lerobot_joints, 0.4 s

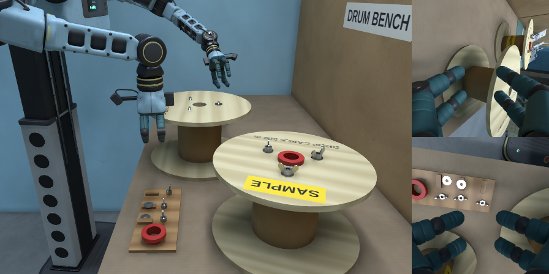R joints 14 77 -36 115 -111 77 109, 373 -360 968, 0 0 -100, -25 97 0, 32, tips 19 -24 109, 19 24 109, -19 24 109, -19 -24 109. L joints 64 60 -95 92 -36 28 -92, 520 150 1005, 32 -78 -54, 10 -54 84, 38, tips 19 27 131, 19 -27 131, -19 -27 131, -19 27 131. Torso joints 851. Base. Camera 571 -1084 1299, -9 91 -40, 100 10 0
{"right_j1.pos": 14.2, "right_j2.pos": 76.9, "right_j3.pos": -36.0, "right_j4.pos": 115.1, "right_j5.pos": -111.0, "right_j6.pos": 76.7, "right_j7.pos": 108.5, "right_grip.pos": 29, "right_thumb_x.pos": 18.7, "right_thumb_y.pos": -24.1, "right_thumb_z.pos": 109.2, "right_index_x.pos": 18.6, "right_index_y.pos": 24.0, "right_index_z.pos": 109.2, "right_middle_x.pos": -18.6, "right_middle_y.pos": 24.3, "right_middle_z.pos": 109.1, "right_ring_x.pos": -18.6, "right_ring_y.pos": -24.3, "right_ring_z.pos": 109.1, "left_j1.pos": 63.9, "left_j2.pos": 59.8, "left_j3.pos": -94.5, "left_j4.pos": 91.7, "left_j5.pos": -35.8, "left_j6.pos": 28.3, "left_j7.pos": -91.9, "left_grip.pos": 34, "left_thumb_x.pos": 18.7, "left_thumb_y.pos": 26.8, "left_thumb_z.pos": 130.7, "left_index_x.pos": 18.6, "left_index_y.pos": -27.1, "left_index_z.pos": 130.9, "left_middle_x.pos": -18.6, "left_middle_y.pos": -26.8, "left_middle_z.pos": 131.2, "left_ring_x.pos": -18.6, "left_ring_y.pos": 27.0, "left_ring_z.pos": 130.8, "t1.pos": 851.1, "forward.pos": 0.0, "left.pos": 0.0, "turn_left.pos": 0.0}

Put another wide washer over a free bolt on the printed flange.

{"right_j1.pos": 5.7, "right_j2.pos": 74.1, "right_j3.pos": -40.4, "right_j4.pos": 102.1, "right_j5.pos": -115.6, "right_j6.pos": 61.6, "right_j7.pos": 107.1, "right_grip.pos": 29, "right_thumb_x.pos": 18.7, "right_thumb_y.pos": -24.5, "right_thumb_z.pos": 108.7, "right_index_x.pos": 18.6, "right_index_y.pos": 24.1, "right_index_z.pos": 109.1, "right_middle_x.pos": -18.6, "right_middle_y.pos": 23.9, "right_middle_z.pos": 108.6, "right_ring_x.pos": -18.6, "right_ring_y.pos": -23.6, "right_ring_z.pos": 109.0, "left_j1.pos": 64.0, "left_j2.pos": 59.8, "left_j3.pos": -94.6, "left_j4.pos": 91.7, "left_j5.pos": -35.8, "left_j6.pos": 28.3, "left_j7.pos": -91.8, "left_grip.pos": 34, "left_thumb_x.pos": 18.7, "left_thumb_y.pos": 27.5, "left_thumb_z.pos": 130.7, "left_index_x.pos": 18.6, "left_index_y.pos": -28.2, "left_index_z.pos": 130.7, "left_middle_x.pos": -18.6, "left_middle_y.pos": -27.6, "left_middle_z.pos": 130.4, "left_ring_x.pos": -18.6, "left_ring_y.pos": 26.9, "left_ring_z.pos": 130.9, "t1.pos": 851.1, "forward.pos": 0.1, "left.pos": 0.0, "turn_left.pos": 0.0}
